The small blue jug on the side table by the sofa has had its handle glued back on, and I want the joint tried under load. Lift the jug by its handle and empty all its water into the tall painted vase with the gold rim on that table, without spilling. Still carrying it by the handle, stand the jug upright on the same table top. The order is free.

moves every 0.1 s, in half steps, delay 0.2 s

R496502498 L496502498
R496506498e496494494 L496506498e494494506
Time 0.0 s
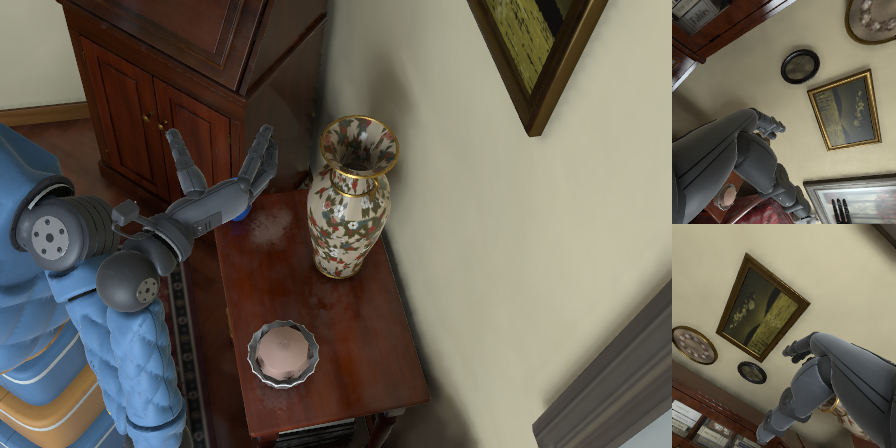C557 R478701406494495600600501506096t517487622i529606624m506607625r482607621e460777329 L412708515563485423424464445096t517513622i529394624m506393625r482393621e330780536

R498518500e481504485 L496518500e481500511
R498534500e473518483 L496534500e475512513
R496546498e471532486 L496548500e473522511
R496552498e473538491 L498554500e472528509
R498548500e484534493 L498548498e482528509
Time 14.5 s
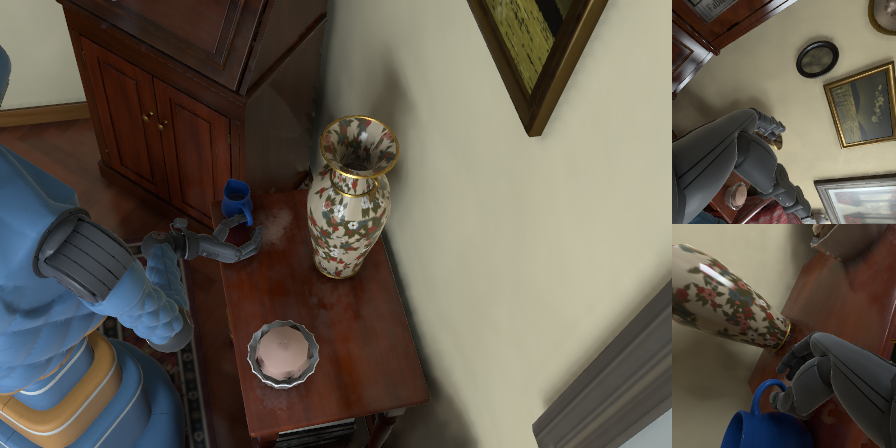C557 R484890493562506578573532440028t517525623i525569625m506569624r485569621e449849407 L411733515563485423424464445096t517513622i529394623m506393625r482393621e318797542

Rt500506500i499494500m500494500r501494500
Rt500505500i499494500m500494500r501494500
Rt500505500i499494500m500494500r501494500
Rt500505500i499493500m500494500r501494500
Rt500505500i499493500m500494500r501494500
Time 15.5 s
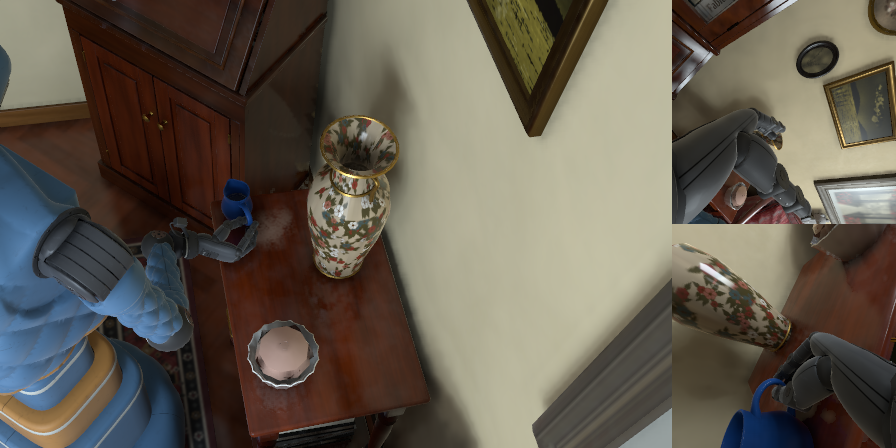C557 R484890494562506578573532440004t517534624i524553626m506554624r487550621e449850407 L411733515563485423424464445096t517513622i529394623m506393625r482393621e318797542

Rt500506498i500495499m500498500r500501500
Rt500496501i500500501m500500501r500502500
Rt500496501i500501500m500501500r500503500
Rt500497500i500502500m500502500r500503500
Rt500497500i500503500m500503500r500503500
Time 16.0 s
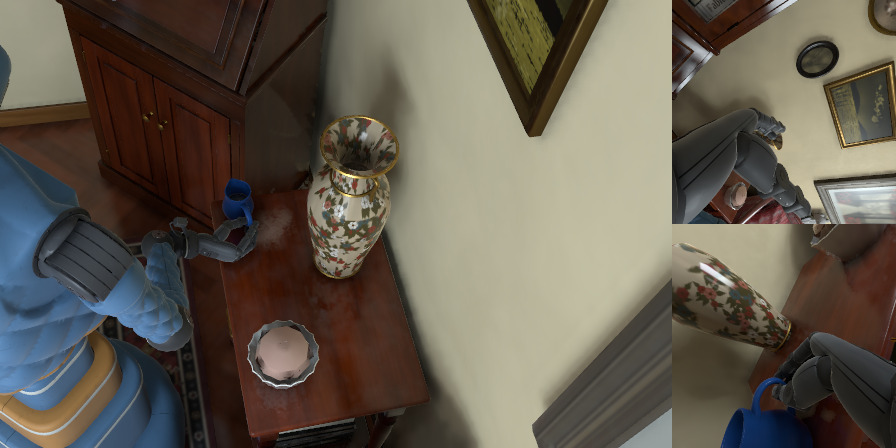C557 R484890494562506578573532440005t517533624i524555626m506555625r487550620e449849407 L411733515563485423424464445096t517513622i529394623m506393625r482393621e318797542

Rt500494500i501505499m500507500r499507501
Ri501514499r499511501
Rt500498500i501508498m500505500
Rt500502499i501505499m500502500
Rt500504499
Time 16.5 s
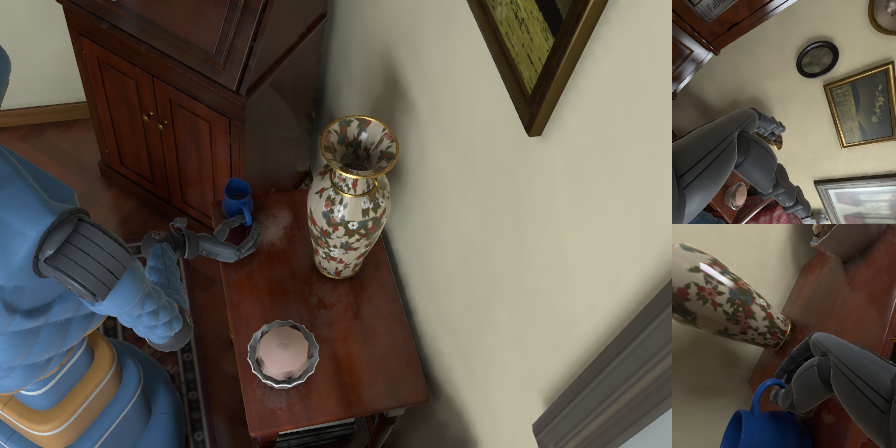C557 R483890494562506578573532440018t517527624i525561625m506562624r486560621e449850407 L411733515563485423424464445096t517513622i529394623m506393625r482393621e318797542

Rt500503500
hold
R496500496
R492498494
R494500496
hold
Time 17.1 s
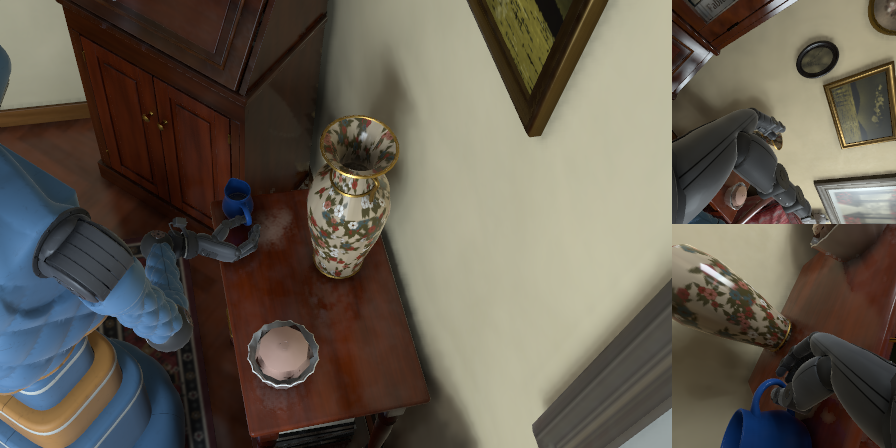C557 R483890493562506578573532440016t517530624i525563624m506563624r486563621e449850407 L411733515563485423424464445096t517513622i529394623m506393625r482393621e318797542

hold
Rt500503500i500499500m500497500r500496500
Rt500506500i500497500m500495500r501494500
Ri500497500r501494499
Ri500496500m500495500r501494499
Rt500500499i500496500m500495500r501494500
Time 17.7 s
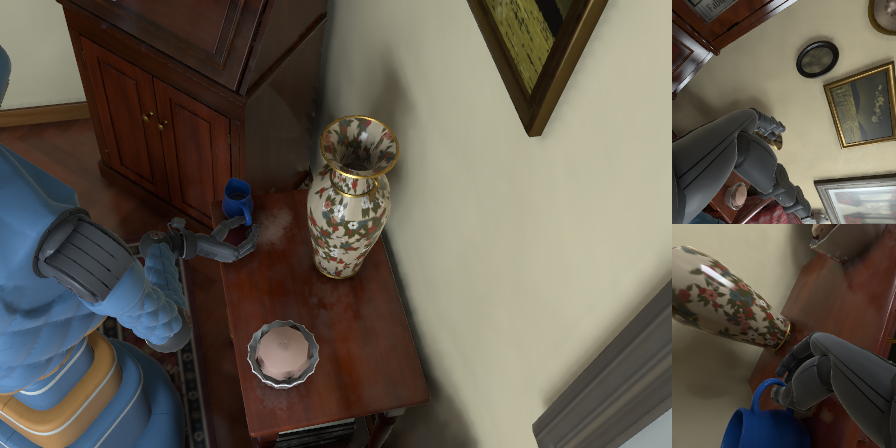C557 R482890493562506578573532440012t517533624i525562624m506560625r486560622e449850407 L411733515563485423424464445096t517513622i529394623m506393625r482393621e318797542

Ri500496500m500495500
Ri500496501m500500499
Ri500496500m500501499
Ri500499500m500499500r500498500
Rt501512497i500494497m500495499
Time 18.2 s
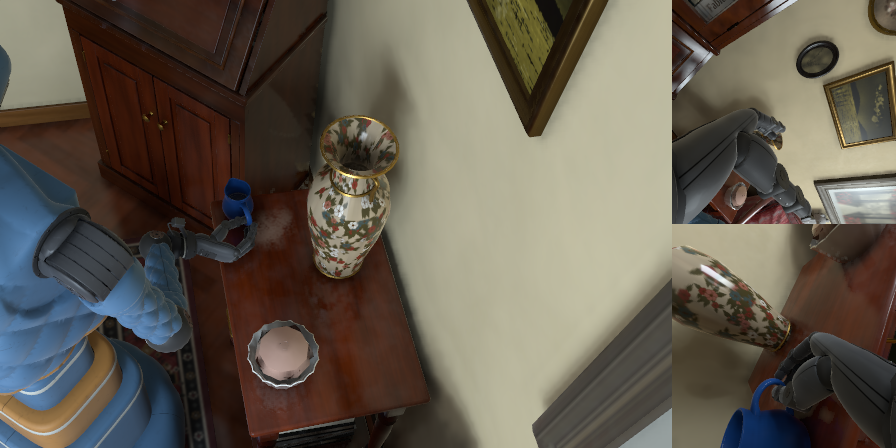C557 R483890493562506578573532440007t517533624i524557625m506555625r487552621e449850407 L411733515563485423424464445096t517513622i529394623m506393625r482393621e318797542

Rt502521493i499489495m500493498
Rt502522492i499488495m500493497
Ri499488495m500493497r500499500
Rt503522492i499487495m500492497
Rm500492496
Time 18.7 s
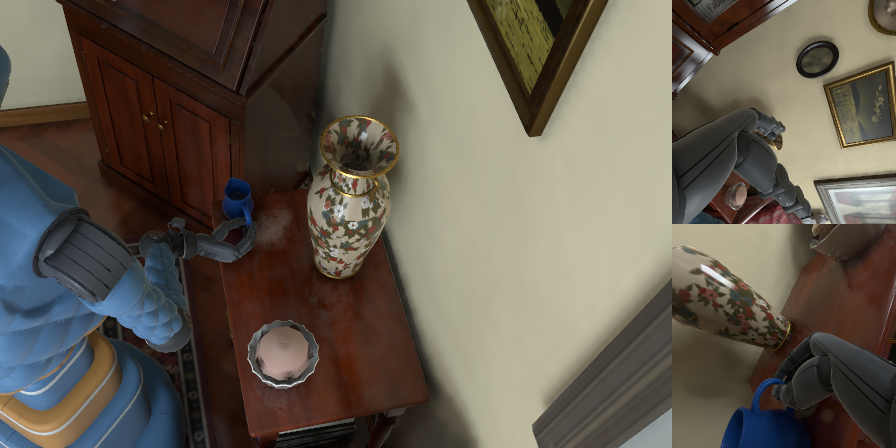C557 R482890493562506578573532440003t516536623i524556624m506554625r487550621e449850407 L411733515563485423424464445096t517513622i529394623m506393625r482393621e318797542

Rt503522491
Rt503523491i499486494m500491496
Rt504523490
R498498498t504524490i499485494
R498494498i499485493m500490495
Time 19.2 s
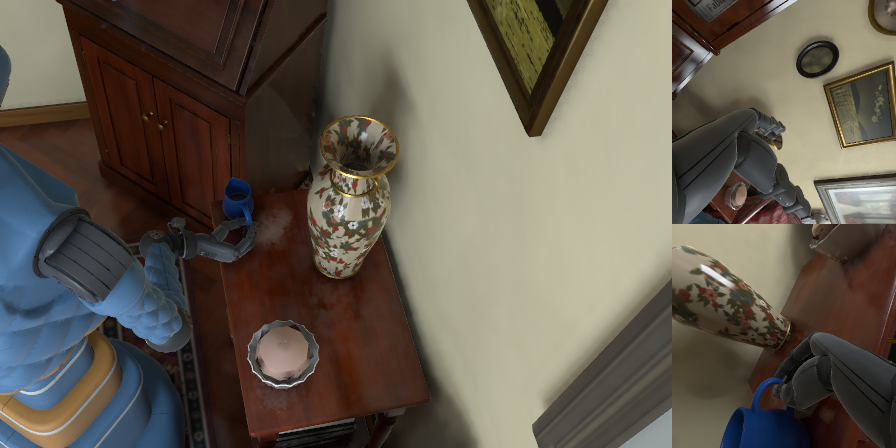C557 R483890493562506578573532440003t516536623i524556625m506554625r487549621e449850407 L411733515563485423424464445096t517513622i529394623m506393625r482393621e318797542

R500488498t504525489i499484493
R500482498502500500500
R500472498504500502500t505528487i499484492m500489494e518496491
R500464498506500504500i499484493m500488494e521494487
R500458498508500504500t508528488m500486493r500495498
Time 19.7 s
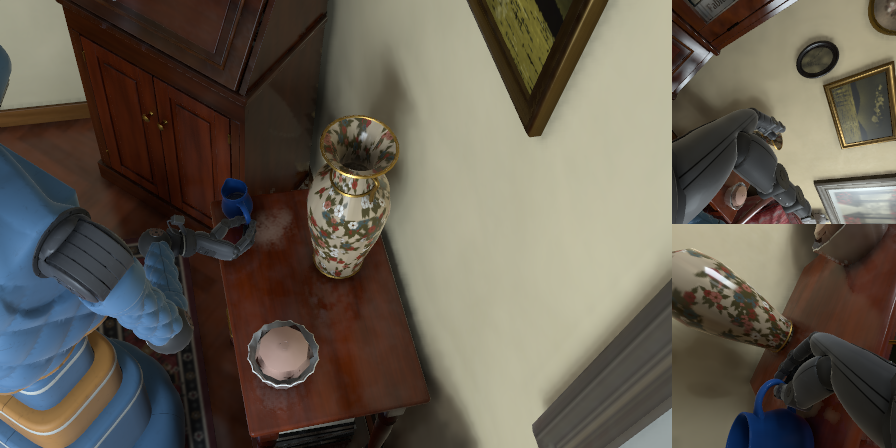C557 R482887493562506578573532440002t515536623i524555624m506555625r487549621e449850406 L411733515563485423424464445096t517513622i529394623m506393625r482393621e318797542

R500456498510500503500i499487494r501492496
R500456498510500503500
R500458500508500504500
R500468500506500504500
R500480498
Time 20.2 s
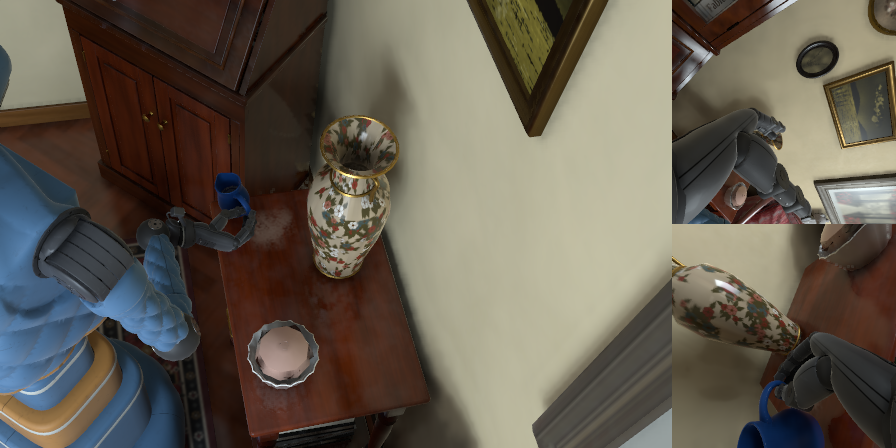C557 R482876493562504579572538442002t514536623i524553624m506556626r487550621e453849402 L411733515563485423424464445096t517513622i529394623m506393625r482393621e318797542

R500492498504500502500t509528487r500495498
hold
hold
hold
R500492500
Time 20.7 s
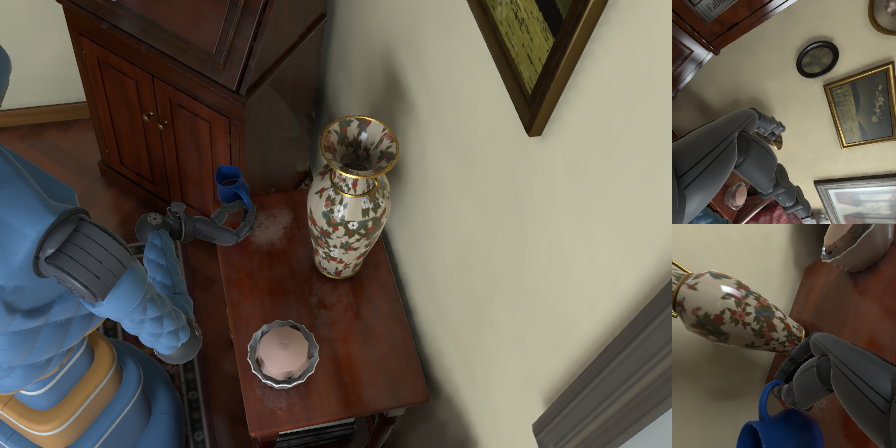C557 R482871493561503579571541443002t514536623i524553624m506556626r487550621e454848400 L411733515563485423424464445096t517513622i529394623m506393625r482393621e318797542

R504480502t510528487m500486492e514494503
R512456503502502500500e522492505
R518434505e524490507
R522416507500502500500e527488509
R525406509500502498500e529486514
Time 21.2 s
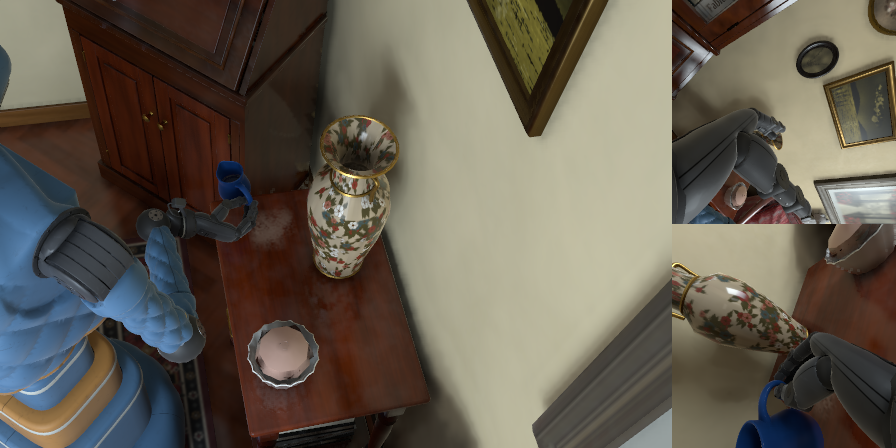C557 R484866494562502579571541443002t515536623i524554624m506556625r487550621e456848401 L411733515563485423424464445096t517513622i529394623m506393625r482393621e318797542

R527404509e529486520
R527402509500502498500
R527402511e508494530
R527402511502502498500t510528487m500485492e490500533
R525404509502504498500e484500541
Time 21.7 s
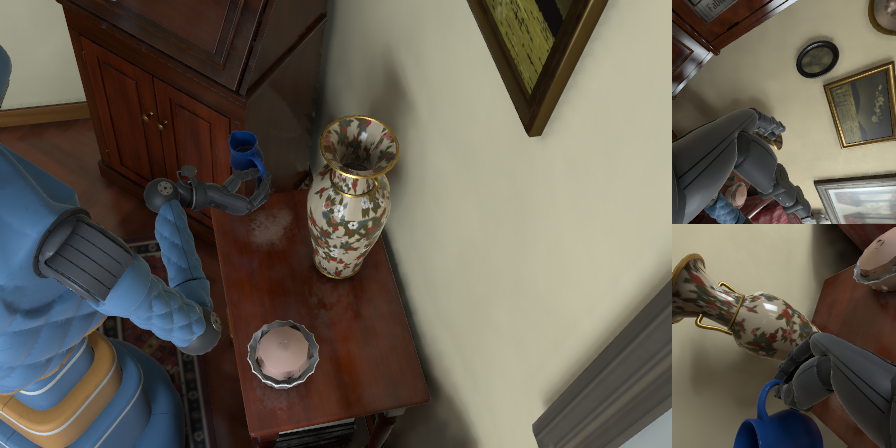C557 R491841496563503577571539441002t515536623i524554624m506555625r487549621e463844404 L411733515563485423424464445096t517513622i529394623m506393625r482393621e318797542

R525402509500504498500e483500549
R527402509e491492557
R527402509500502498500e491488563
R525404509e502480566
R524404507502502498500t510528487r500498499
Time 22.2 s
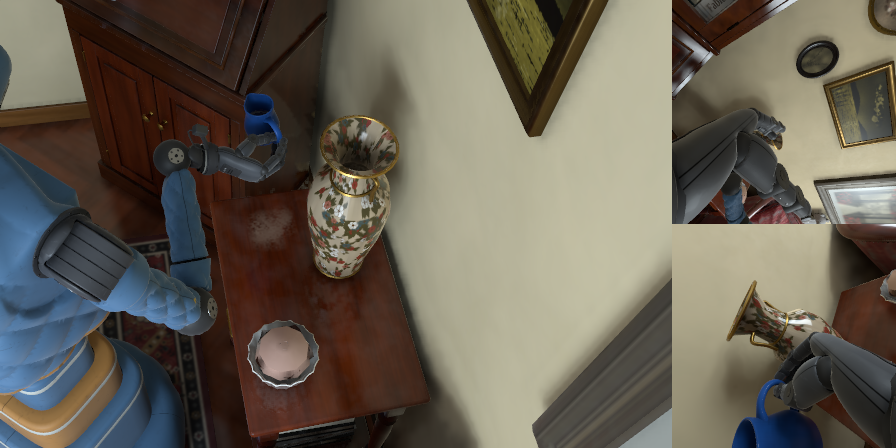C557 R498814500565503576570537439002t516536623i524554624m506555625r487548621e460844415 L411733515563485423424464445096t517513622i529394623m506393625r482393621e318797542

R526402507502504498500
R527402509
R524406507500502500500e534444564
R526410501500504500500
R531428484500504500500
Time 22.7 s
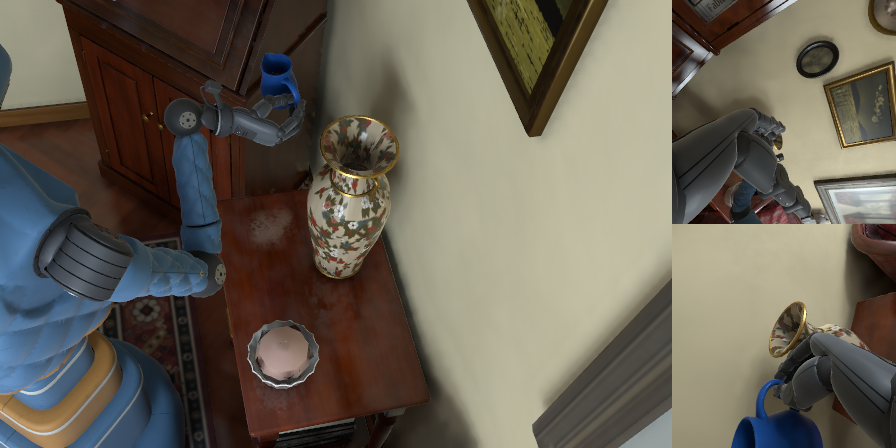C557 R506788502567503574569536437002t517536623i524554624m506555625r487548620e464836432 L411733515563485423424464445096t517513622i529394623m506393625r482393621e318797542

R536448466498506500500
R543468444498508500500e512488501
R548482429498510500500e506502492
R548492425498510502500e497510490
R548494423498510502500e501506490
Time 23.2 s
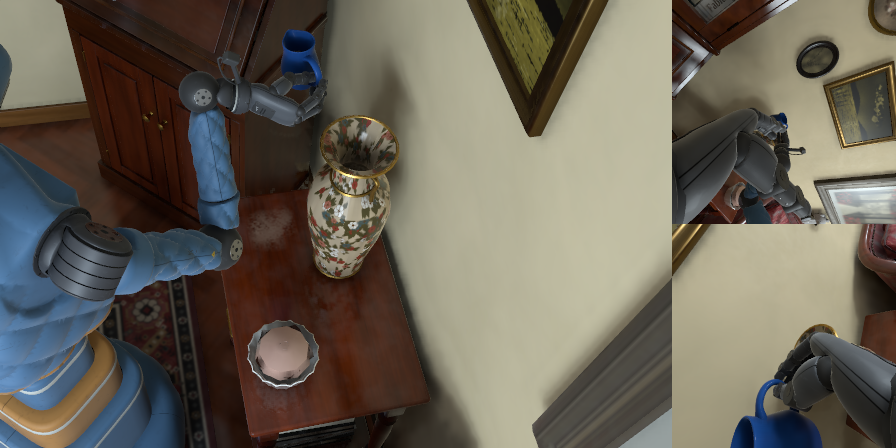C557 R515770496570504571566534433002t517536623i524554624m506555625r487547620e470826439 L411733515563485423424464445096t517513622i529394623m506393625r482393621e318797542

R548494423496510502500m500485491r500499500e498506494
R548494421496512502500e504502496
R548494423498512502500e500500502
R548494423498510502500e510496495
R546494423496510502500e510494497
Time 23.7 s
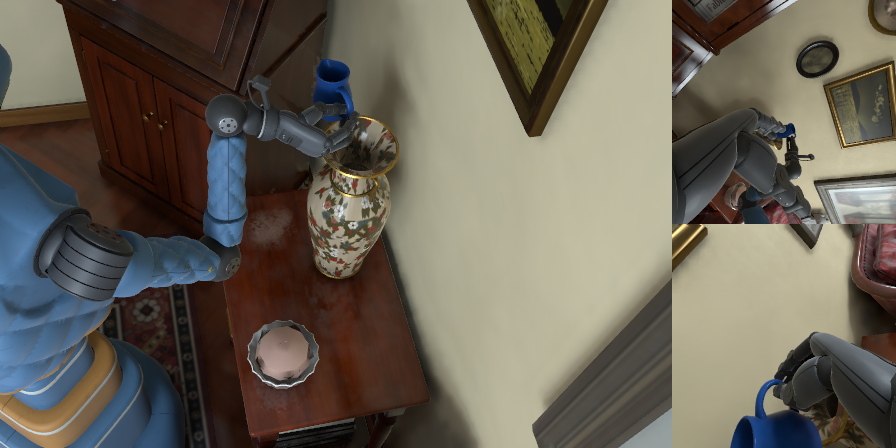C557 R529769476576509564559532425002t517536623i524554624m506555625r487548620e470829435 L411733515563485423424464445096t517513622i529394623m506393625r482393621e318797542

R546494421496512502500r500501500e510490501
R546494425498512502500e512488503
R542492432496510500500e512488507
R533494446492508498500r500499500e512490501
R520498465488506497500e515494489
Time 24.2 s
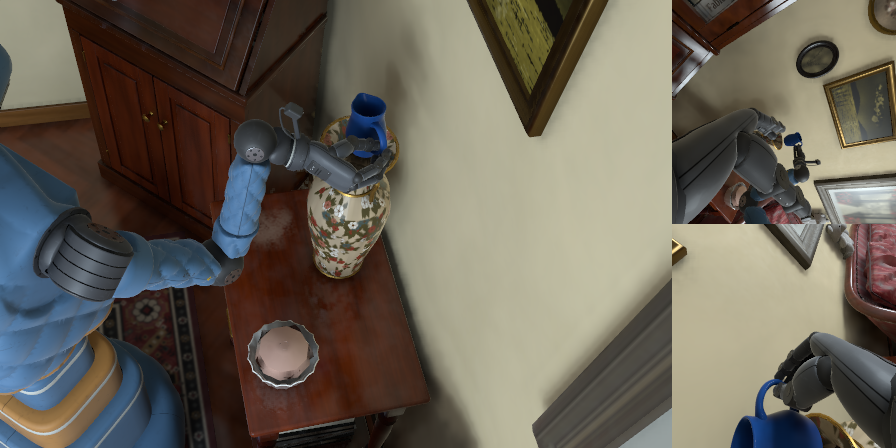C557 R543767455582513556550529419002t517536623i524554624m506555625r487548620e472829433 L411733515563485423424464445096t517513622i529394623m506393625r482393621e318797542

R507500484484504495500e513500481
R500502496482502493500e511504479
R496500502481500491500
R496500504484500493500
R496500502490500495500
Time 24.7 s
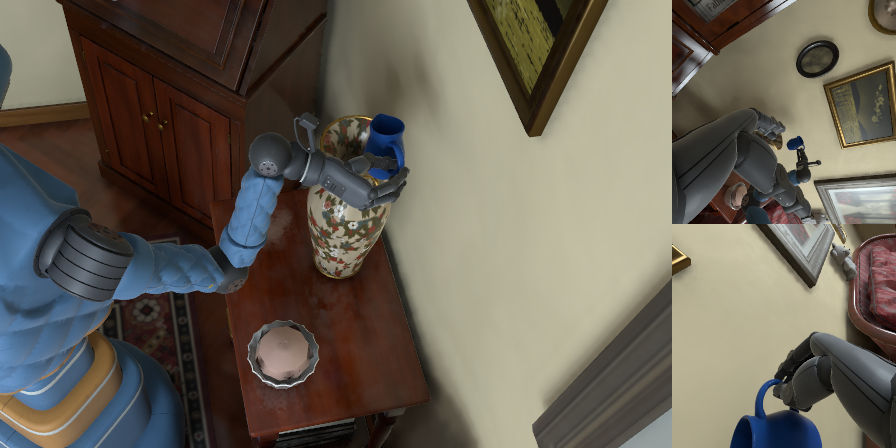C557 R549767447585516550548516414002t517536623i524554624m506554625r487548620e474830428 L412733515563485423424464445096t517513622i529394623m506393625r482393621e318797542

R496500500494500496500
R496500498
hold
hold
hold
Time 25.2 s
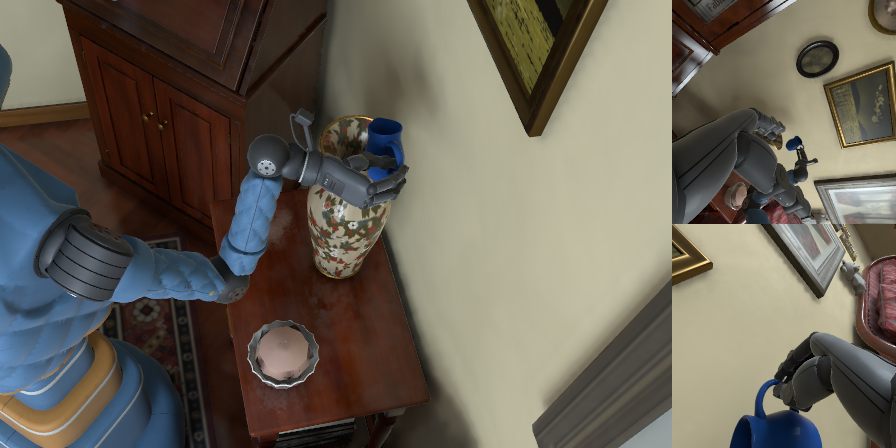C557 R548767447586518548548504412002t517536623i524554624m506554625r487547620e475831425 L412733515563485423424464445096t517513622i529394623m506393625r482393621e318797542

Rm500484490r500501500
R496500498
hold
hold
R496500496
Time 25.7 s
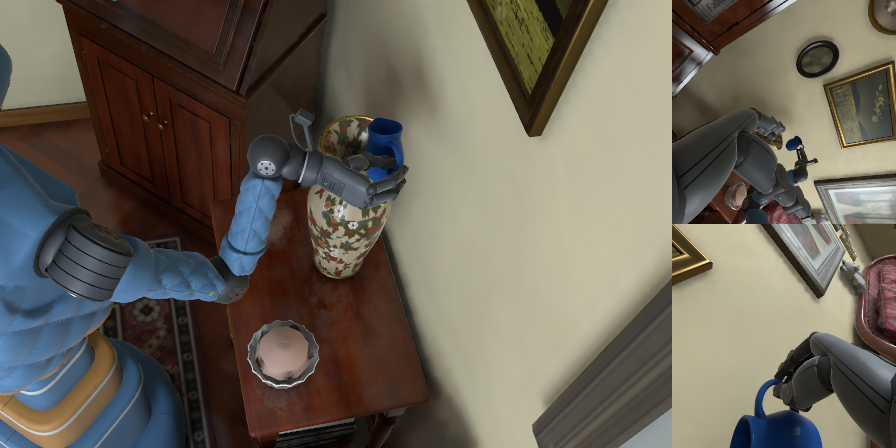C557 R548767447586518548548505412002t517536623i524554624m506554624r487548620e475832425 L412733515563485423424464445096t517513622i529394623m506393625r482393621e318797542

hold
hold
R498498500500500500500
R496498500496500496500
R496500500492500492500
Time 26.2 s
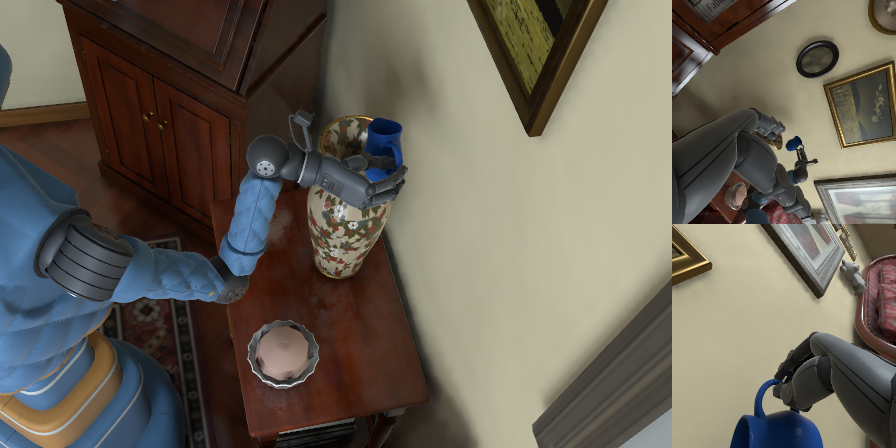C557 R548767447586518548548505412002t517536623i524554624m506554624r487549620e474832425 L412733515563485423424464445096t517513622i529394623m506393625r482393621e318797542

R494502500487500489500i499486494m500485491r500497499
R494500502483500483500
R494500502479500481500
R494498504479502483500
R492498504479502485500
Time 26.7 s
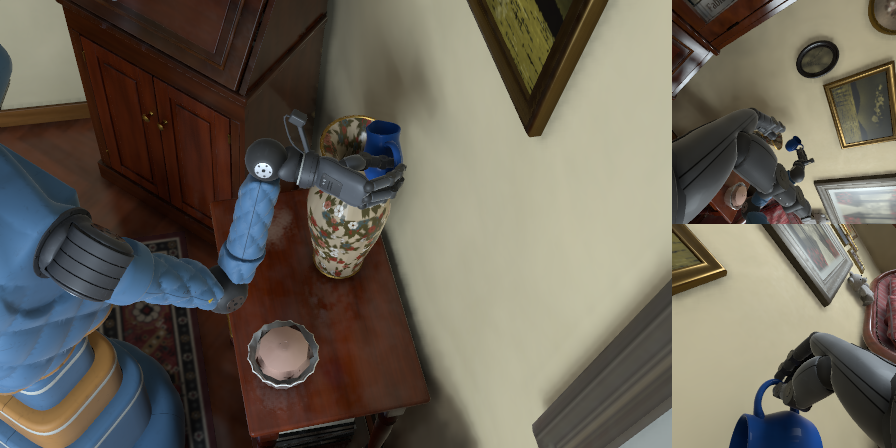C557 R548767448587515546548491413002t517536623i524554624m506554624r487547620e474834419 L412733515563485423424464445096t517513622i529394623m506393625r482393621e318797542

R492496506479500487500
R492494508477498489500
R494494508477500491500
R492494508479500491500
R493494510479500491500
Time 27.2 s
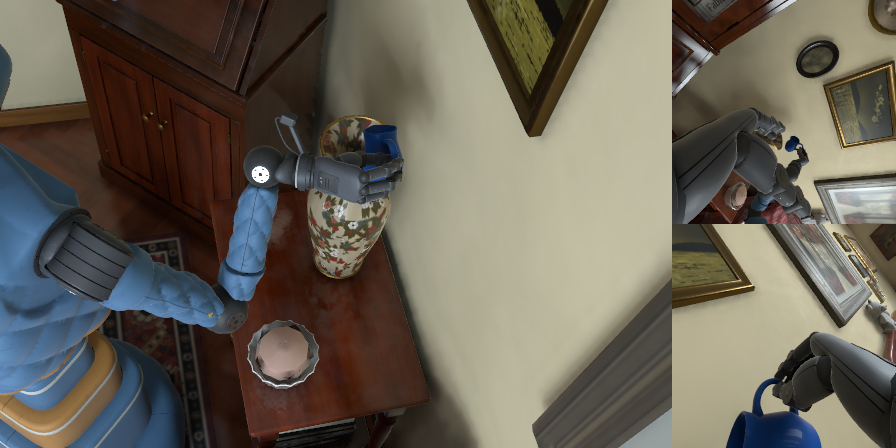C557 R546766450589513543545466417002t518536623i524555624m506553624r487546620e475836410 L412733515563485423424464445096t517513622i529394623m506393625r482393621e318797542

R493494510479500491500t507528488m500486492
R493494512477500491500
R491494513477500491500
R491494513479500491500
R491494513479498491500
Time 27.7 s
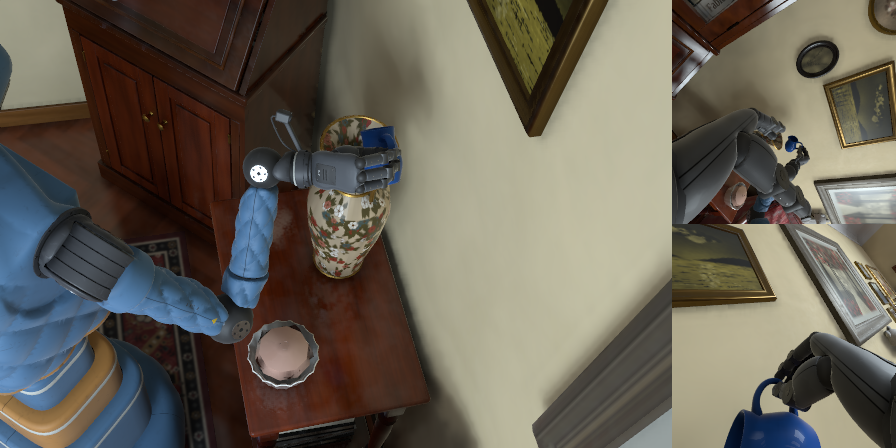C557 R545764453591514540541446427001t518536623i524555624m506553623r488546619e478834405 L412733515563485423424464445096t517513622i529394623m506393625r482393621e318797542

R493494512479498491500
R491494513477500491500t505528487
R491496513477500489500
R491496513479500489500
R491496515479500491500
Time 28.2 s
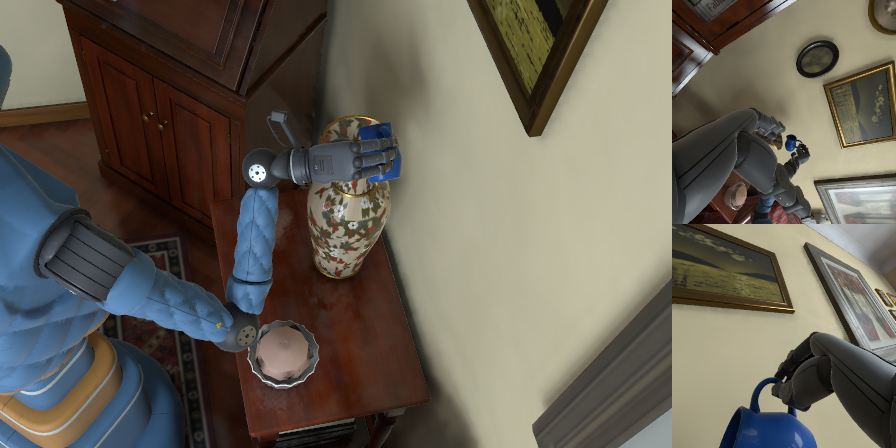C557 R544763457592515537536428440001t519536623i524555624m506552623r488546619e481832400 L412733515563485423424464445096t517513622i529394623m506393625r482393621e318797542

R491494515477500491500
R491494515477500491500
R491496513477500491500t503528488i499484493m500488493
R491496515477500491500
R491498515477500489500
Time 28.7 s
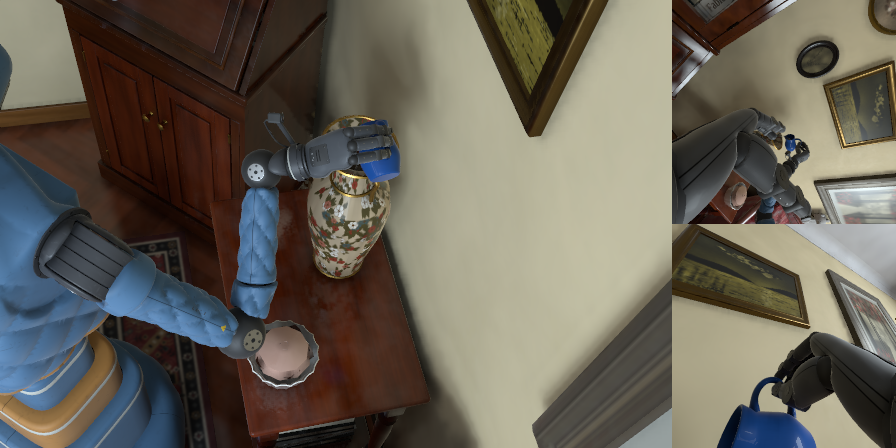C557 R542762461593514534529414457001t520536623i524555625m506552623r488546619e484829396 L412733515563485423424464445096t517513622i529394623m506393625r482393621e318797542

R491498515477500489500
R491498515477498491500
R491496515480498493500
R491496511484500493500
R492498506488500495500
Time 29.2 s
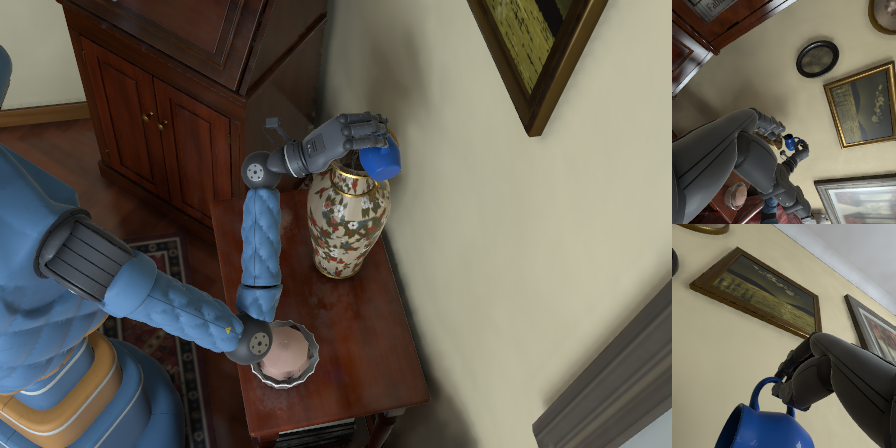C557 R540761466594513531521405477001t519536623i524555625m506551623r488546619e487826392 L412733515563485423424464445096t517513622i529394623m506393625r482393621e318797542

R496500502494500496500t502528487m500490494
R496500500
hold
R496500500500500500500
hold
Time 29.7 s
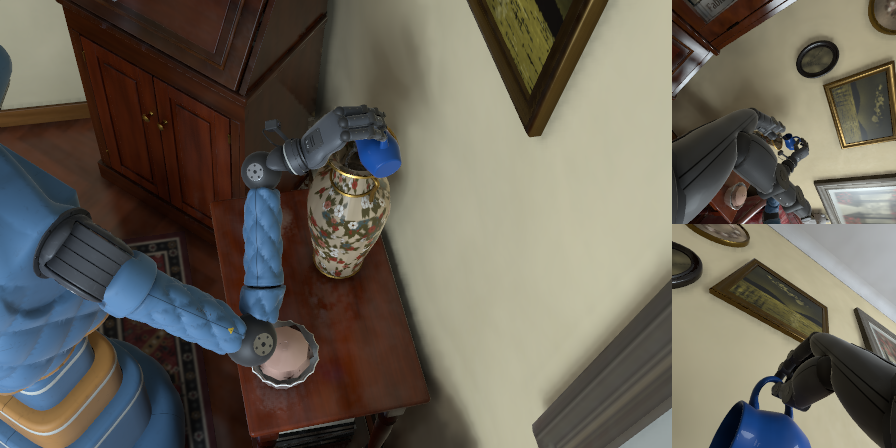C557 R540761468595512530517402487001t519536623i524555625m506551623r488546619e489824390 L412733515563485423424464445096t517513622i529394623m506393625r482393621e318797542

R498500498t501528488m500491495
hold
hold
hold
hold
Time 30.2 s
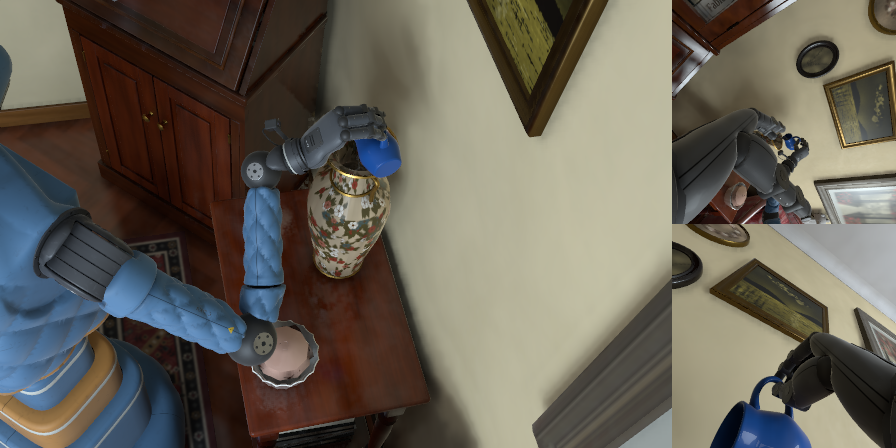C557 R539761468595513530517402487001t519536623i524555625m506551623r488546619e489824391 L412733515563485423424464445096t517513622i529394623m506393625r482393621e318797542

hold
hold
Rt500528487
hold
hold
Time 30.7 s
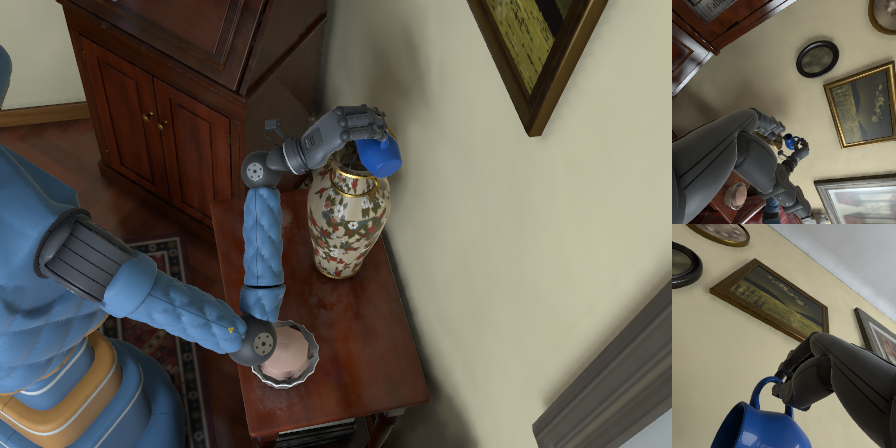C557 R540761468595513530517402487001t519536623i524555625m506551623r488546619e489824391 L412733515563485423424464445096t517513622i529394623m506393625r482393621e318797542

hold
hold
hold
hold
hold
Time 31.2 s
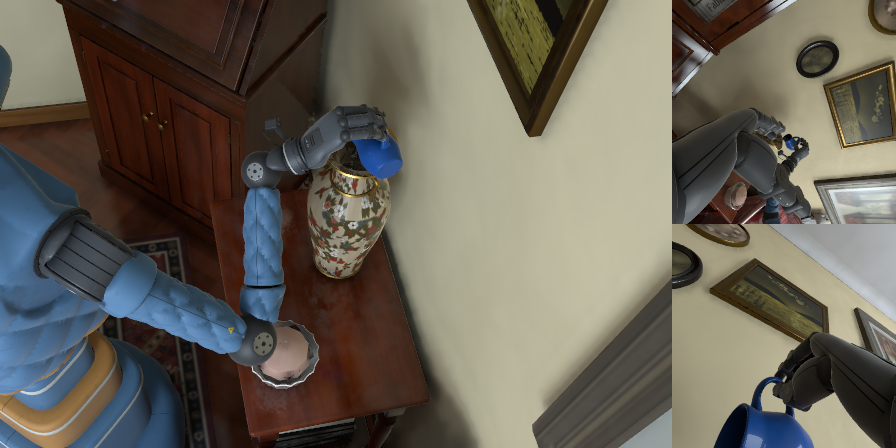C557 R540761468595513530517402487001t518536623i524555625m506552623r488546619e489824391 L412733515563485423424464445096t517513622i529394623m506393625r482393621e318797542

hold
hold
hold
hold
hold
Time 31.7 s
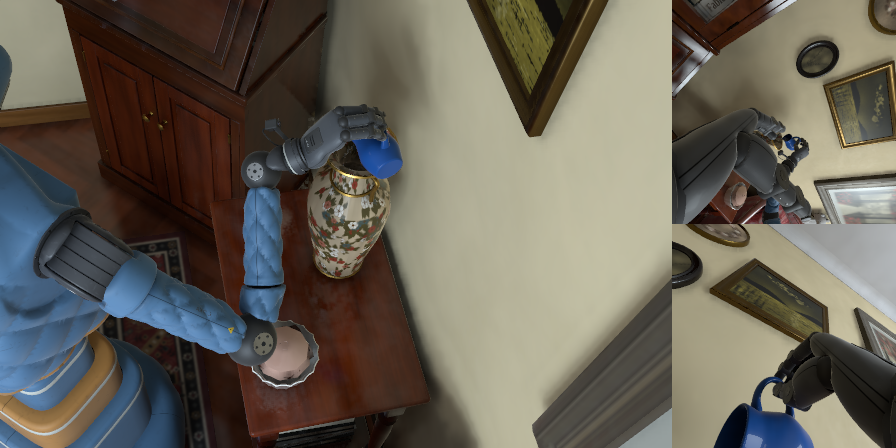C557 R540761468595513530517402487001t518536623i524555625m506552623r488546619e489824391 L412733515563485423424464445096t517513622i529394623m506393625r482393621e318797542

hold
hold
Rt500527488i499483492
hold
hold
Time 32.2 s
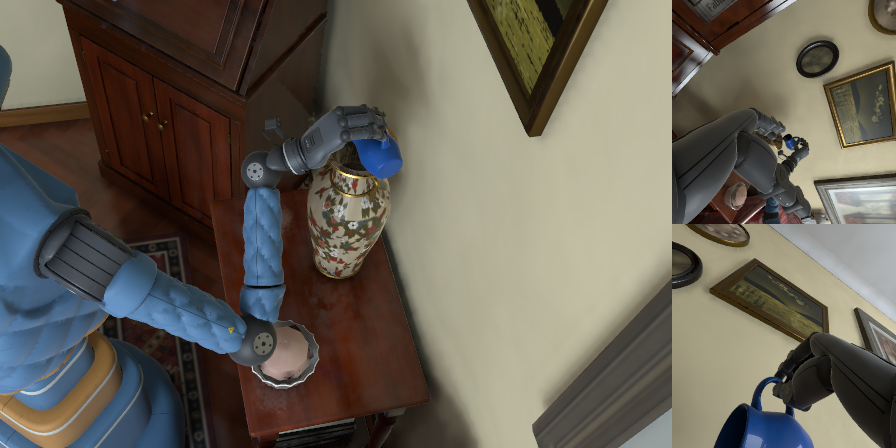C557 R540761468595513530517402487001t518536623i524555625m506552623r488546619e489824391 L412733515563485423424464445096t517513622i529394623m506393625r482393621e318797542

hold
hold
hold
hold
hold
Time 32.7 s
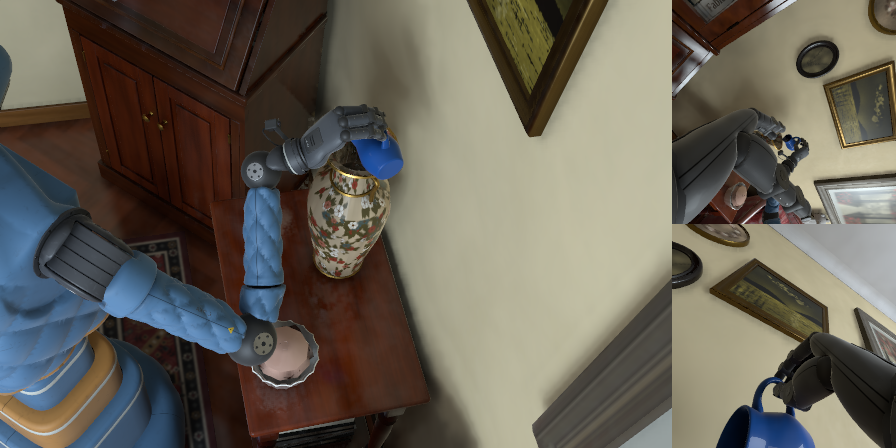C557 R540761468595513530517402487001t517536623i524555625m506552624r488546619e489824391 L412733515563485423424464445096t517513622i529394623m506393625r482393621e318797542

hold
hold
hold
hold
hold
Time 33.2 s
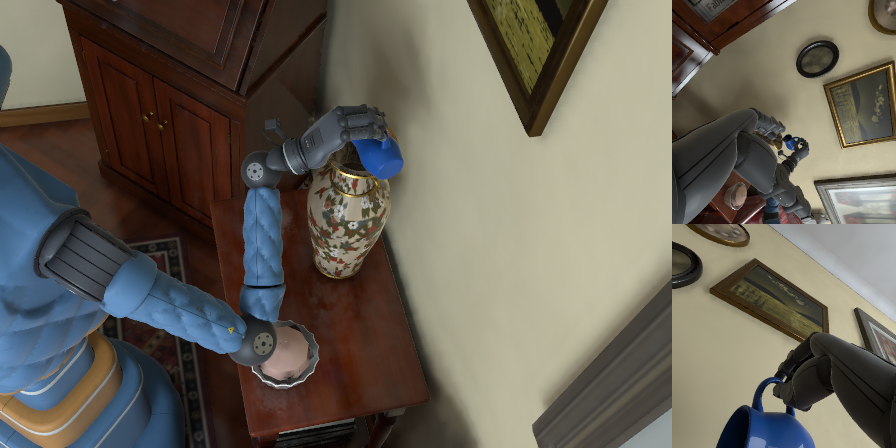C557 R540761468595513530517402487001t517536623i524555625m506552624r488546619e489824391 L412733515563485423424464445096t517513622i529394623m506393625r482393621e318797542

hold
hold
hold
hold
hold
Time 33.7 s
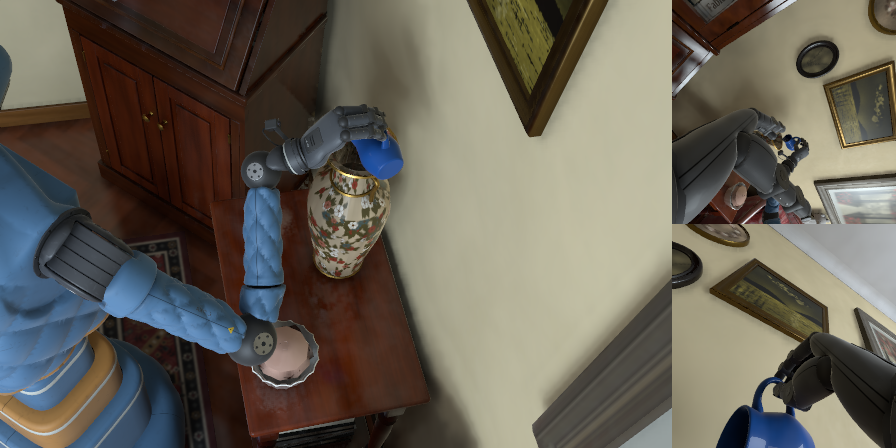C557 R540761468595513530517402487001t517536623i524555625m506552624r488546619e489824391 L412733515563485423424464445096t517513622i529394623m506393625r482393621e318797542

hold
hold
hold
hold
hold
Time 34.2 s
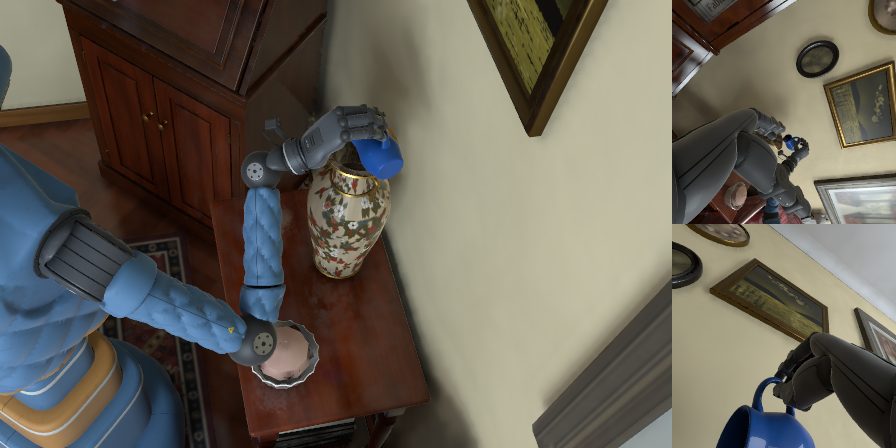C557 R540761468595513530517402487001t517536623i524555625m506552624r488546619e489824391 L412733515563485423424464445096t517513622i529394623m506393625r482393621e318797542

hold
hold
hold
R496500500498500498500
R496500504496502496500
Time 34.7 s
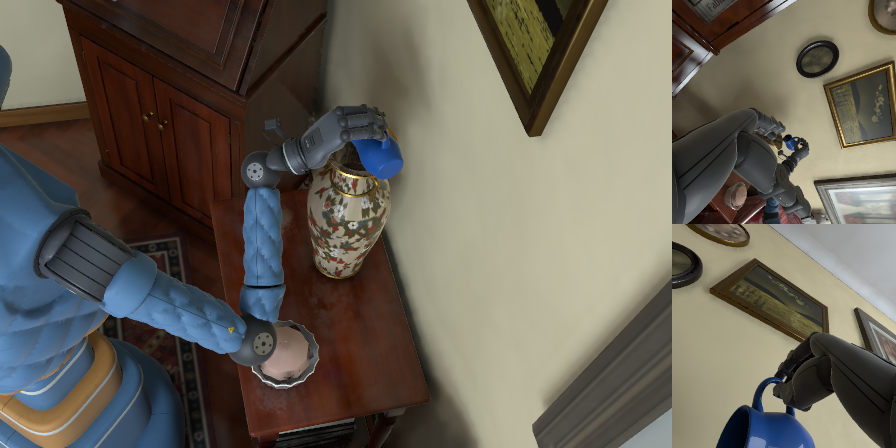C557 R540761468595513530517402487001t517536623i524555625m506552624r488546619e489824391 L412733515563485423424464445096t517513622i529394623m506393625r482393621e318797542

R495500510490502493500
R491500517485504489500
R491500521483504485500
R491500523481504485500
R491498523481504485500
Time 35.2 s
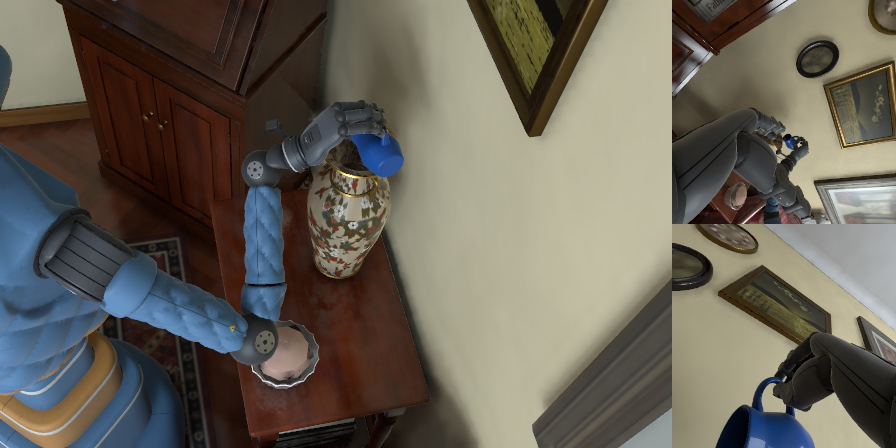C557 R539761470596510527512401493001t517536623i524555625m506552624r488546619e489823391 L412733515563485423424464445096t517513622i529394623m506393625r482393621e318797542

R489500521481504487500
R489502521481502487500t499527488m500491495
R489500519479500487500
R491500517477500489500
R489502515477500491500
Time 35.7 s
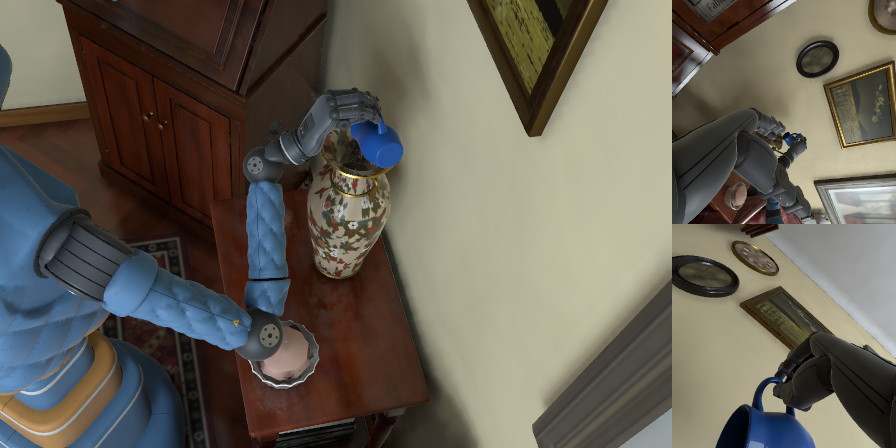C557 R537760477597501523499401510001t517536623i524555625m506552624r488546619e491820392 L412733515563485423424464445096t517513622i529394623m506393625r482393621e318797542

R489502515479500491500
R491502513481500491500
R492500508488500493500
R494500504492498496500
hold
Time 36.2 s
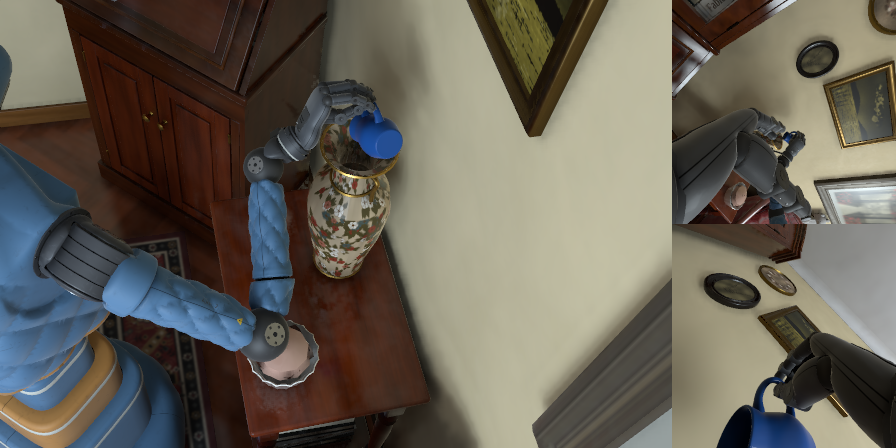C557 R535761481597497522490405530001t517537623i524555625m506553624r488546619e494816390 L412733515563485423424464445096t517513622i529394623m506393625r482393621e318797542

R496500498498500498500
hold
hold
hold
hold
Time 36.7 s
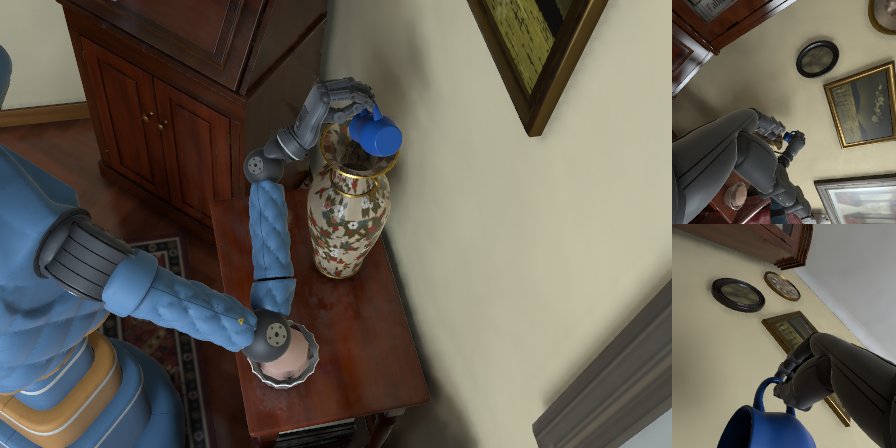C557 R534760482597496523488406533001t517537623i524555625m506553624r488546619e494815389 L412733515563485423424464445096t517513622i529394623m506393625r482393621e318797542

hold
hold
hold
hold
hold
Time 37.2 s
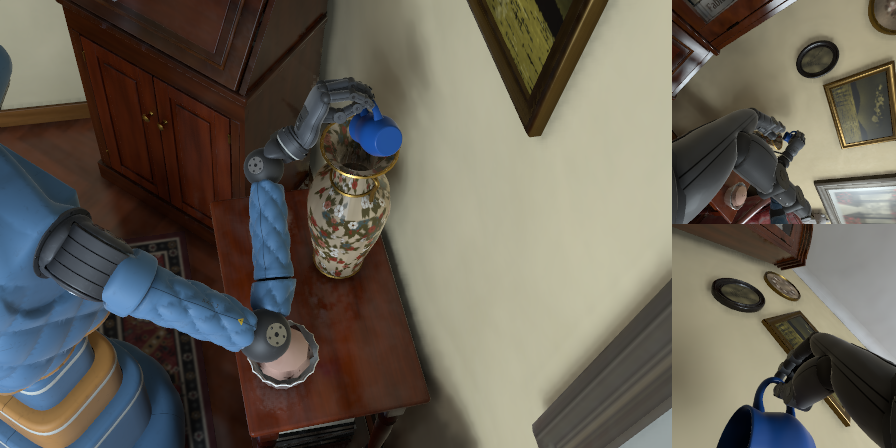C557 R534761482597496523488406533001t517537623i524555625m506553624r488546619e494815389 L412733515563485423424464445096t517513622i529394623m506393625r482393621e318797542

hold
R498500500502500502500
R496500500506500504500
R492498500516500505500
R490496501525500509500
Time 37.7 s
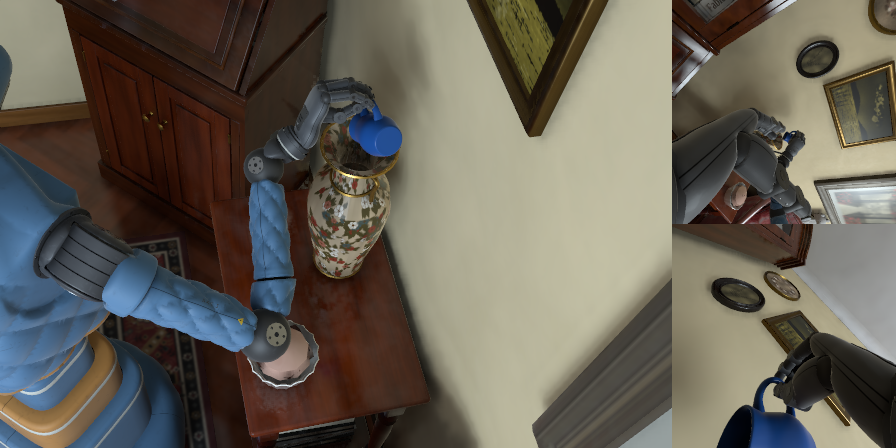C557 R535761482597497523489406532001t517537623i524555625m506553624r488546619e494816389 L412733515563485423424464445096t517513622i529394623m506393625r482393621e318797542

R488496501529500512500
R488496501531500512500
R488496501533500512500
R488496501533500514500
R486496501533500514500
